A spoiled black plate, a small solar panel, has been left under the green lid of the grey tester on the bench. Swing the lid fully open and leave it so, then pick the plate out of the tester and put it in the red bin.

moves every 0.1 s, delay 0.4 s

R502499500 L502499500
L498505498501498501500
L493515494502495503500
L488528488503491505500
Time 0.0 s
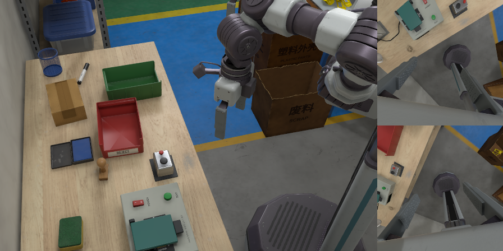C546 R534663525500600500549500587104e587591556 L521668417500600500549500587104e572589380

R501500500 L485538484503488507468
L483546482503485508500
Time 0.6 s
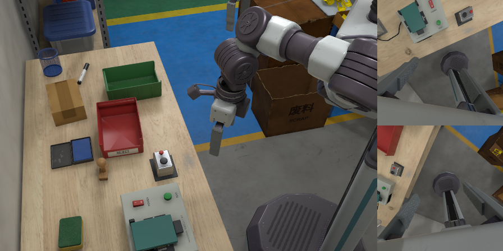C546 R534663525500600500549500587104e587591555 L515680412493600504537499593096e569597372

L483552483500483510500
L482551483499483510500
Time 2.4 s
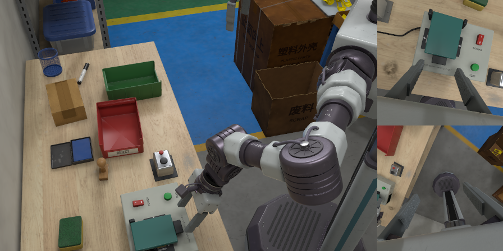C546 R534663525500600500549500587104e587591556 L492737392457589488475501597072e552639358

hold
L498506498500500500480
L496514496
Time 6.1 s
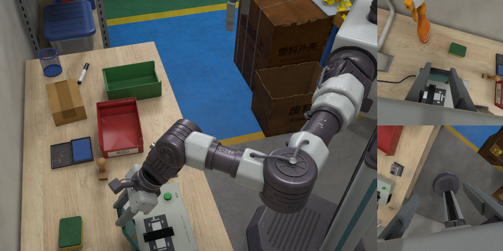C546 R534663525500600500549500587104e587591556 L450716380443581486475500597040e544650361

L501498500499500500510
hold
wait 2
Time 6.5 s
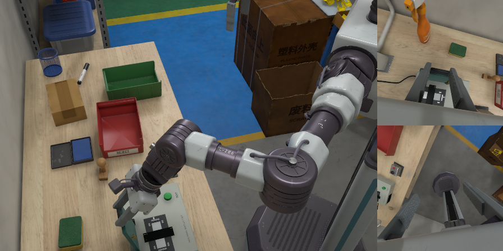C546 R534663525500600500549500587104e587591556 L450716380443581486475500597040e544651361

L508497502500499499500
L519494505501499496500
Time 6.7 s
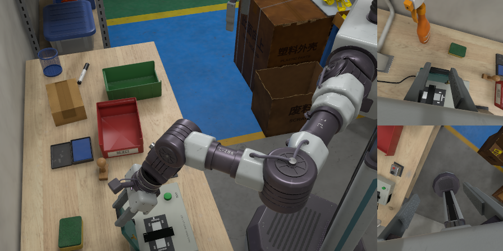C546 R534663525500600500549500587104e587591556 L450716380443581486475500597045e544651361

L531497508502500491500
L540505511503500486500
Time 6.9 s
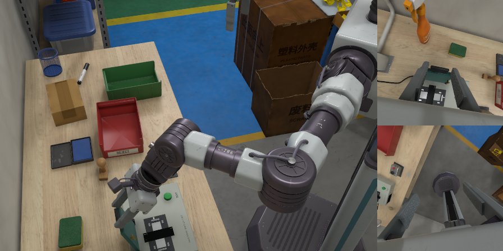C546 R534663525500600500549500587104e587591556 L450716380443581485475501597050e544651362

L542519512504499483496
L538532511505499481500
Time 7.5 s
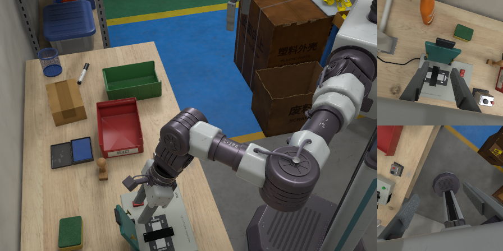C546 R534663525500600500549500587104e587591556 L466720384460591489474501597047e544650361

L504522500
L502509500
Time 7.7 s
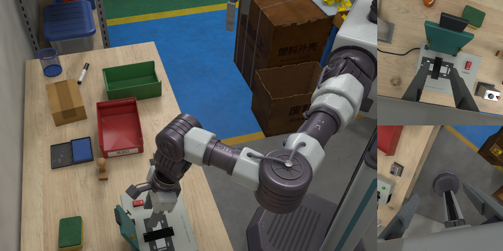C546 R534663525500600500549500587104e587591556 L471729386471595491474501597046e542654362

hold
hold
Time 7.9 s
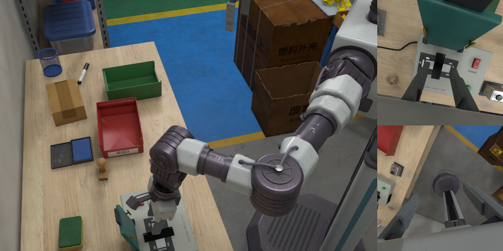C546 R534663525500600500549500587104e587591556 L472738386478597493474501597046e540658364

hold
L501507500500499500492
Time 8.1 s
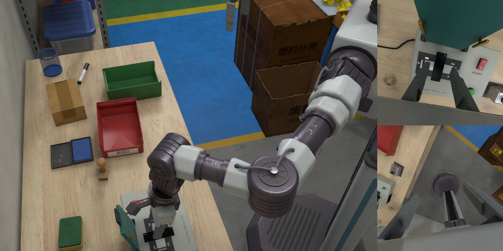C546 R534663525500600500549500587104e587591556 L472742386480598494474501597046e539661365

L501515500
L502520501501500500500
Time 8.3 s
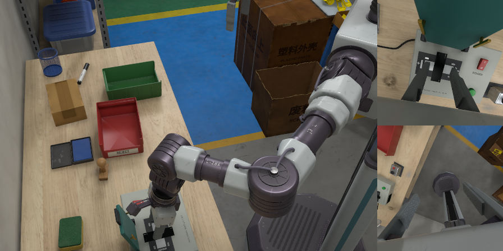C546 R534663525500600500549500587104e587591556 L473742386480598494474501597046e539661365

L502518500
L502513500500500500500
L501509500
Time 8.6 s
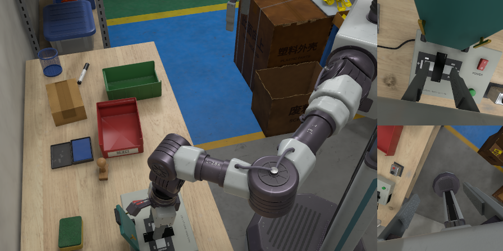C546 R534663525500600500549500587104e587591556 L472743386480598494474501597046e539661365

hold
L502502500500500500484
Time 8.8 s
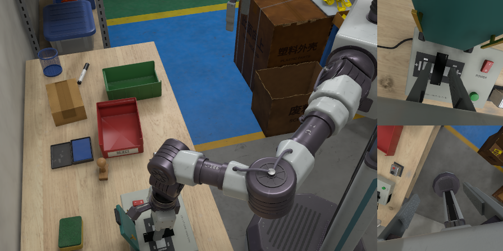C546 R534663525500600500549500587104e587591556 L472747386480598494474500596038e539663365

hold
hold
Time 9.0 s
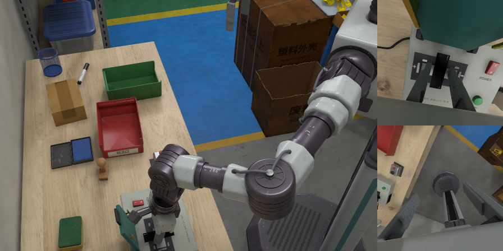C546 R534663525500600500549500587104e587591556 L472750386480598494474500596038e539664366

hold
hold
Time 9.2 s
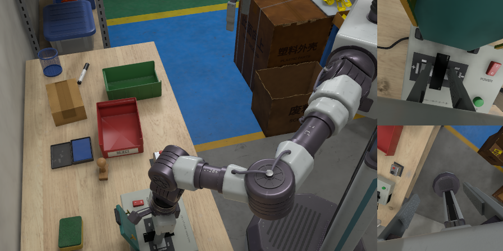C546 R535663525500600500549500587104e587591556 L472751386480598494474500596038e538665366

hold
L501500500500500500492
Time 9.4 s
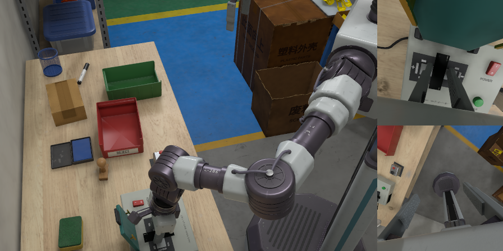C546 R534663525500600500549500587104e587591556 L472751386480598495474500596031e539665366

L502494500
L502488500
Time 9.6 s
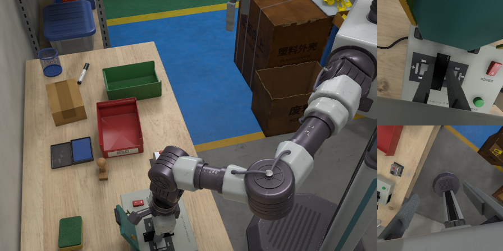C546 R534663525500600500549500587104e587591556 L472751386480598495474500596027e538665366

L503479500
L505475501
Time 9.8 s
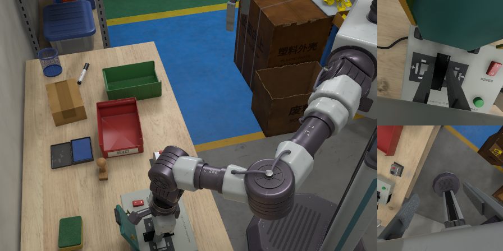C546 R534663525500600500549500587104e587591556 L472751386480598495474500596027e538665366

L506475502
L507480502
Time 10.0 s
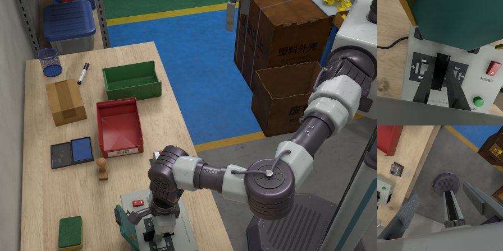C546 R534663525500600500549500587104e587591556 L472750386481598495474500596027e538665366

L505487501
hold
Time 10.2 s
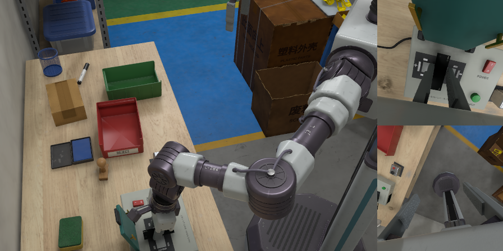C546 R534663525500600500549500587104e587591556 L473746386480598495474500596027e539663365

hold
hold
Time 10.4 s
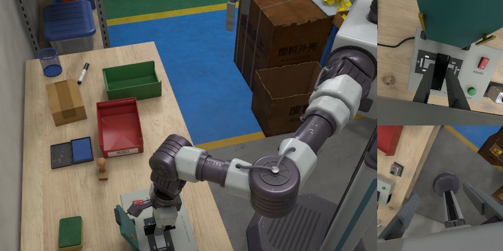C546 R534663525500600500549500587104e587591556 L474742386480598495474500596027e540660365

hold
hold
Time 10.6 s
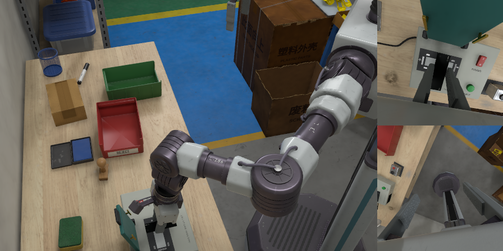C546 R534663525500600500549500587104e587591556 L474739386480598495474500597027e540659364

hold
hold
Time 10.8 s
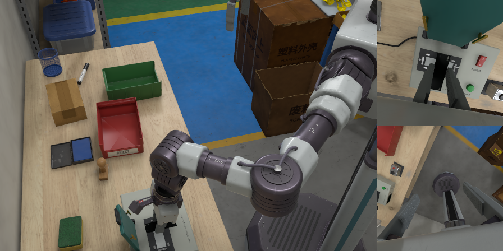C546 R534663525500600500549500587104e587591556 L474740386481598495474500596027e540659364

L503499500
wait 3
L502496512500502501500
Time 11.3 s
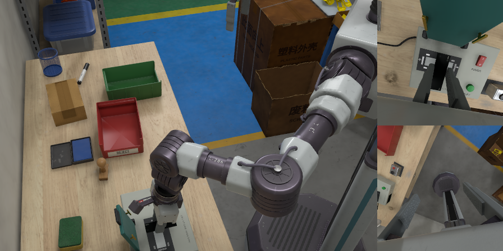C546 R534663525500600500549500587104e587591556 L474740386481598495474500596027e540659364

L502494523500503501500
L500494530500504501500e487510510
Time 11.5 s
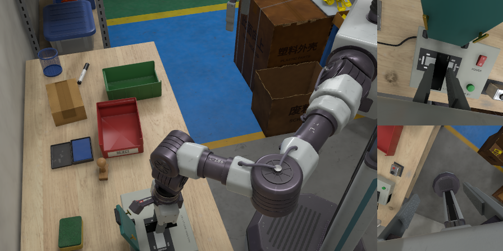C546 R534663525500600500549500587104e587591556 L475740386481598495474500596027e540659364

L498495532500505500500e485506512
L496494533500505501500e483499513
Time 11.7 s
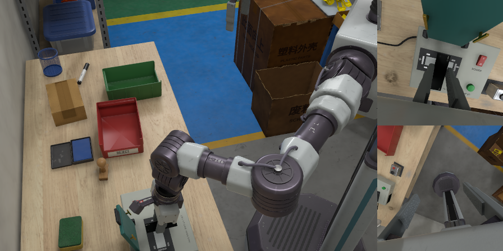C546 R534663525500600500549500587104e587591556 L475740386481598495474500596027e540659364

L495493537500506501500e480497516
L491491542501507501500e476495521
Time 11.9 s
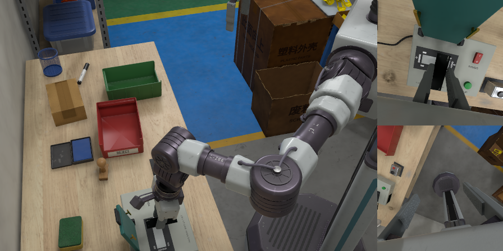C546 R534663525500600500549500587104e587591556 L475739390480598495476500597027e539660365

L487491547501508501500e473496526
L484492551501508502500e471498531
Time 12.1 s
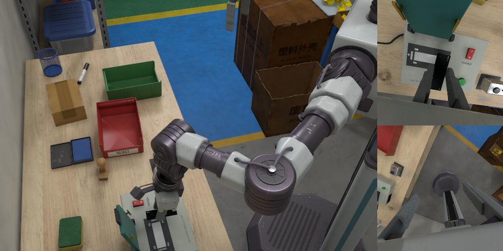C546 R534663525500600500549500587104e587591556 L474738397479598496479499598027e537661367

L482493554501509502500e470498535
L480493554500509502500e471491537
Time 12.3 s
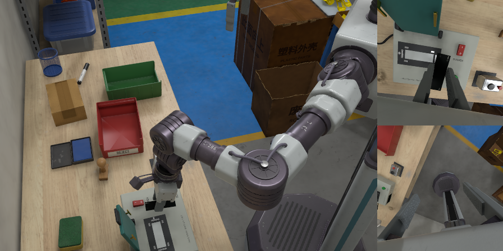C546 R534663525500600500549500587104e587592556 L473737404478598497482499598027e533660370

L479493553500509502500e472487540
Re497501498 L478493553501509503500e475484541
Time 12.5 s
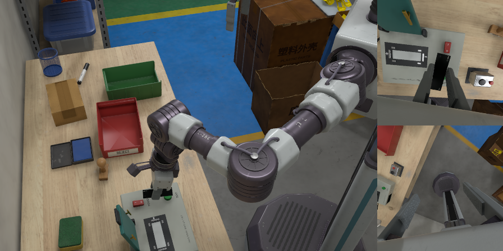C546 R534663525500600500549500587104e587591556 L470735413478598499488499599027e528659374

L478495553501510503500e478486543
L477496552500510503500e479491545
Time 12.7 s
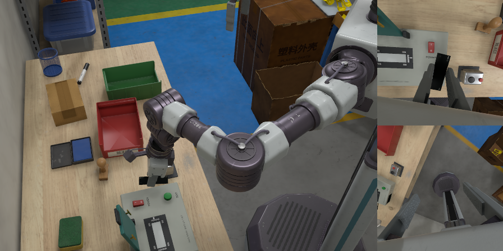C546 R534663525500600500549500587104e587591556 L466734423477597500494498600027e522659381

L477497552500509503500e481497547
L477498552501509503500e483500550
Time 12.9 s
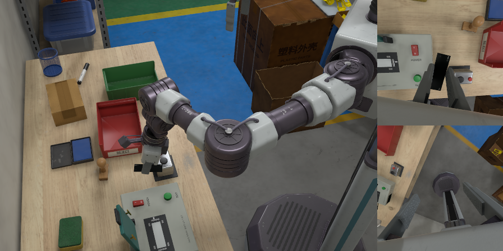C546 R534663525500600500549500587104e587591556 L462733434476597502500498600027e517656389

L477500553501509503500
L478502552500510503500
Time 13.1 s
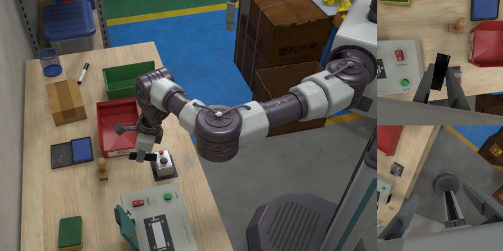C546 R534663525500600500549500587104e587592556 L457732445474597504507498600027e512653397

L479504552500510503500
L480507552500509504500
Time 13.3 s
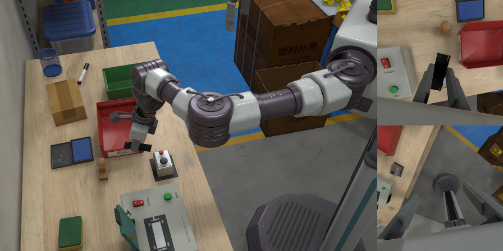C546 R534663525500600500549500587104e587592556 L452732455473596506513498599027e508652406

L481510551500509504500
L484514549500509504500
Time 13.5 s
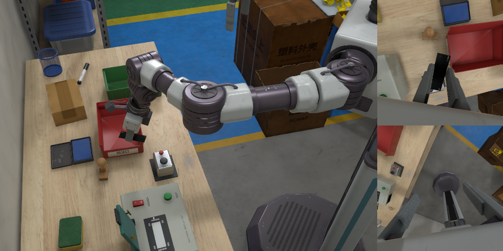C546 R534663525500600500549500587104e587592556 L447732465472596508520498598027e505652415

L489515542500508503500
L495515531500505503500
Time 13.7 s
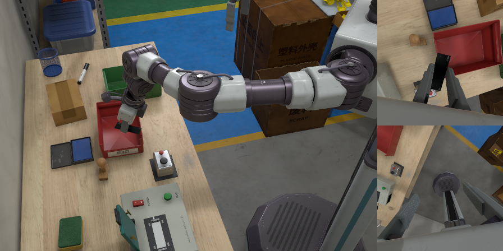C546 R534663525500600500549500587104e587591556 L442733476471595510527498596027e504653426

L498510520500503502500
L501505508
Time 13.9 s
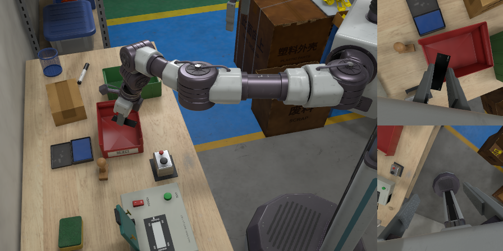C546 R534663525500600500549500587104e587591556 L438735486470595511533499595027e503654438

hold
hold
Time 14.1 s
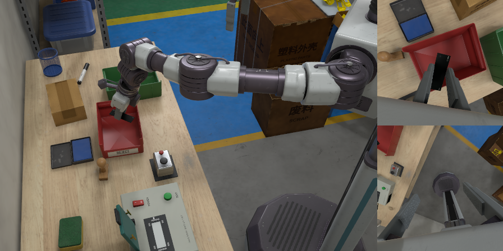C546 R534663525500600500549500587104e587591556 L435738495469594513538500592027e504657449

hold
hold
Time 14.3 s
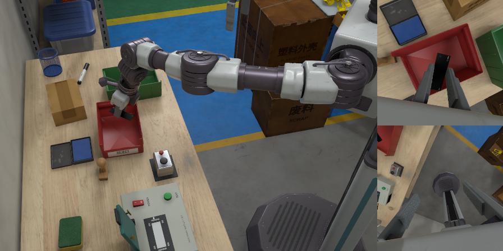C546 R534663525500600500549500587104e587591556 L434741500468594514540500592027e505659455

hold
L504499499
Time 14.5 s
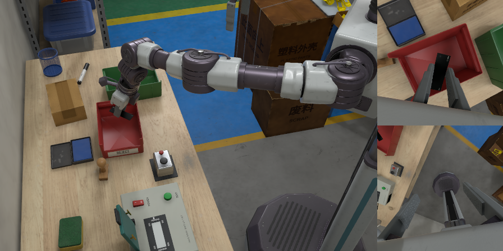C546 R534663525500600500549500587104e587591555 L433741500468594514541501591027e505659456

hold
hold
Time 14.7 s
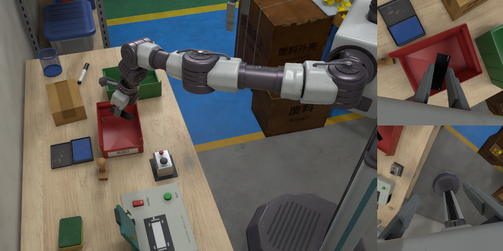C546 R534663525500600500549500587104e587591556 L434741500468594514541500591027e505659456

hold
hold
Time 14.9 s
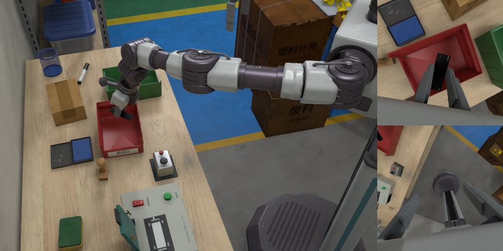C546 R534663525500600500549500587104e587591556 L434741500468594514541500591027e505659456

L503511502
L502524505
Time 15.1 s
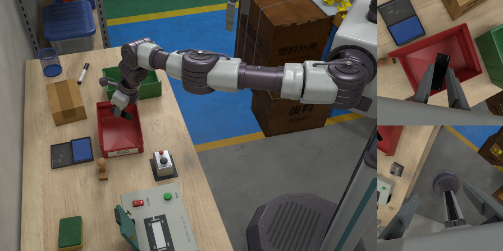C546 R534663525500600500549500587104e587591556 L434741500468594514541501591027e505659455

L502538505501501500500
L502543504501500500500e519537542
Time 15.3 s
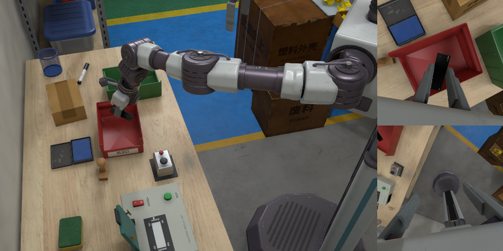C546 R534663525500600500549500587104e587591556 L434741500468594514541500591027e505659455

L502542501
L502533502
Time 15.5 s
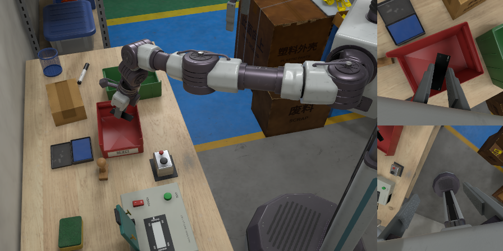C546 R534663525500600500549500587104e587591556 L434744500468594514541500591027e505660456

L502522500
L504515499
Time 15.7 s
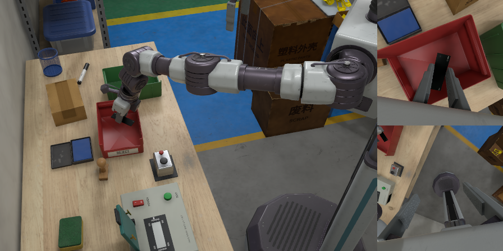C546 R534663525500600500549500587104e587591556 L434752501469594515541499591027e507665461

L504507498
hold
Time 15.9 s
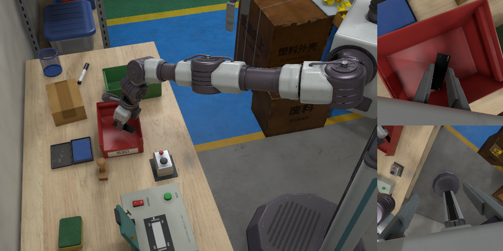C546 R534663525500600500549500587104e587591556 L433761502469594515541499591027e511673469

hold
hold
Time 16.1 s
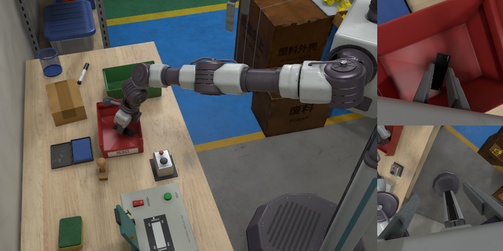C546 R534663525500600500549500587104e587591556 L433765502468594515541500591027e514678472

hold
L505498499500501500512
